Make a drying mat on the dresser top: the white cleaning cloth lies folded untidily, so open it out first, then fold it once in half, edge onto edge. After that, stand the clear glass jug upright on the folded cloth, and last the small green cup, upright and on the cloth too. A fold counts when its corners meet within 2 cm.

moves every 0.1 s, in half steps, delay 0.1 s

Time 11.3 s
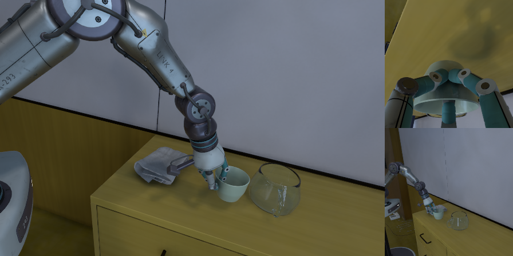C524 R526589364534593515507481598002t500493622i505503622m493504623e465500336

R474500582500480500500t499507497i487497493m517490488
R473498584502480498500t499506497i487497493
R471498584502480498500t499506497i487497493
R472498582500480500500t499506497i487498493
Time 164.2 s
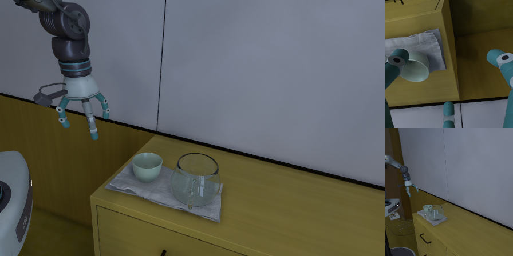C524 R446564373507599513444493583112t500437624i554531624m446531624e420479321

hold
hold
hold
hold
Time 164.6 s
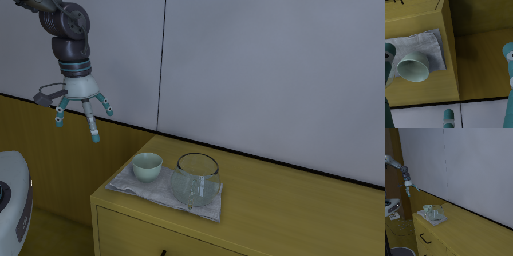C524 R446564373507599513444493583120t500432623i560535623m440534623e420479321

hold
hold
R505512497498506502500t500511500i489494500m510494500
R507524495497514503500t500513500
R511538494497522505500t500512500m509495500
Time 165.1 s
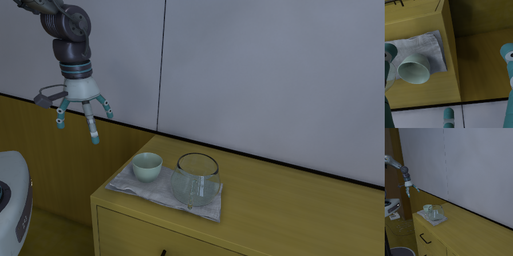C524 R446567373506599511448493585107t500440624i552530624m448530624e421479323

R512548492495528505500t500504500i501500500m499500500
R514554491494530507500t500507502i488493502m512493502
R514556491495532505500t500497500i497498500m503498500
R514558491495532505500t500499499i498499499m502499499
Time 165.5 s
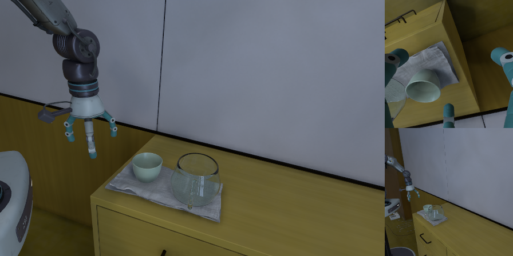C524 R449578371504600506469495595091t500447625i544526625m455526625e427481332

R514558491495532505500t500500498i502501498m498501498
R514558491495532505500t500511500i487492499m513493499
R512558490495530505500t500527498i467481494m533481494
R510558492495524503500t500499500i502501500m498501500
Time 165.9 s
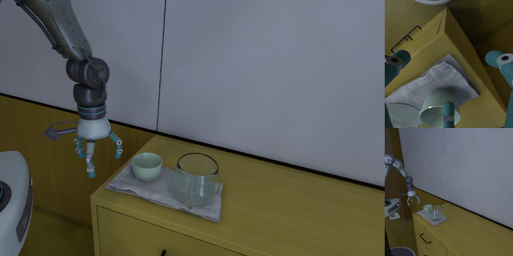C524 R451591369501600501492499600071t500455624i535520623m465520623e434486342

R507556495497518503500
R505548497t500485500
R502540498500504500500
R500534498
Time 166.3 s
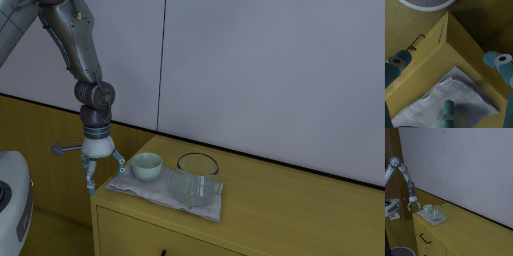C524 R452601369500600499501501600090t500448623i544525624m456526624e440491349

R498528498
R498514498
R500504498
hold
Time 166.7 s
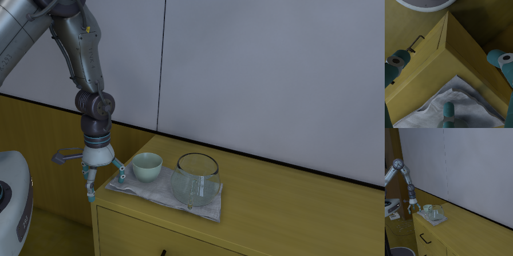C524 R452606368500600499501501600093t500447623i546526623m454527624e442494353

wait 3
R500500498
R500504498
R500508498
R500510500
R500510500
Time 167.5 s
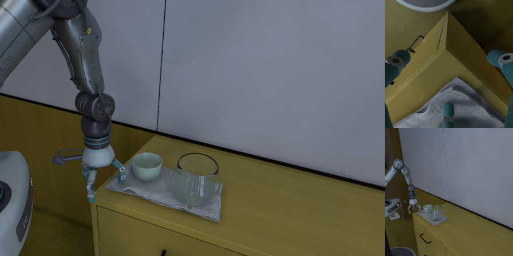C524 R452607368500600499501501600093t500447623i546526623m454527624e443495354

R500508498
R500508498
R500508498
R500508498
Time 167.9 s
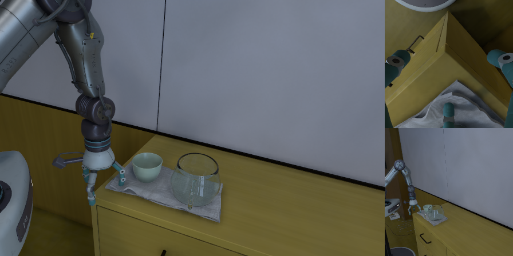C524 R452609369500600499501501600093t500447623i546526623m454527623e444497356

R500498498
Rm501500500
hold
hold
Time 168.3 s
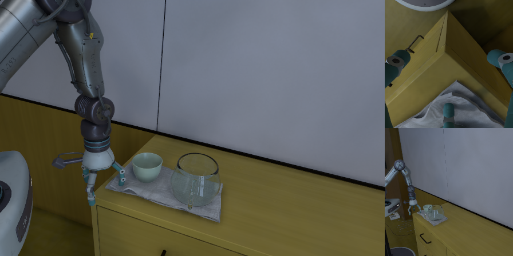C524 R452609369500600500501500600093t500447623i546526623m453527623e444497356

hold
hold
R492500498
R486500497
R482500498m502499500
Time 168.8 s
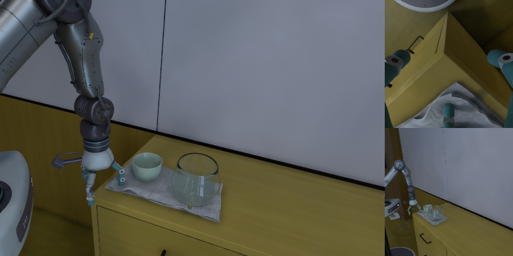C524 R451609369500600500501500600094t500447623i546526623m453527623e443497356

R484500498
R490500498
Rm503498501
hold
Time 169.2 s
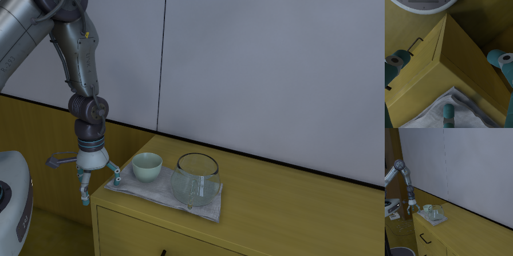C524 R448609368500600500501500600094t500447623i546526623m452527623e441496356

Rm504498501
R500498498
R498484498
R498470498502502500500m504498501
R500464498m502499500
R500466498m499501500
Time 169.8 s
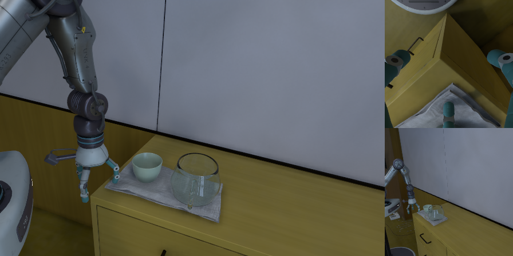C524 R448606368500600500502500600092t500447623i546526623m455526623e440494354

R500480498
hold
R502500498500500500500
hold
